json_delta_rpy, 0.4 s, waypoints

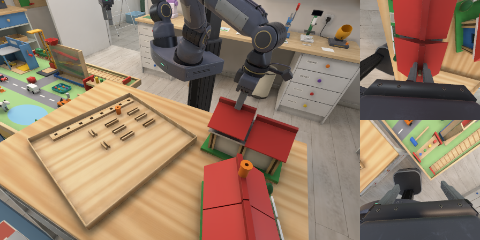R 374 -242 1050, 0 0 -100, 0 -100 0, 110. L 169 653 972, 6 -8 -99, 86 51 1, 14. Base. Camera 620 1011 1345, -40 -65 -65, -87 49 4

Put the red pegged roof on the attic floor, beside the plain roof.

{"right": {"position": {"x": 0.1, "y": 0.0, "z": -0.1}, "rotation": {"roll": 0.1, "pitch": 0.0, "yaw": 0.0}}, "left": {"position": {"x": -1.6, "y": 1.8, "z": -4.1}, "rotation": {"roll": -0.1, "pitch": 0.7, "yaw": 0.2}, "grip": 0.00}, "base": {"forward": -0.1, "left": 0.2, "turn_left": 0.0}}
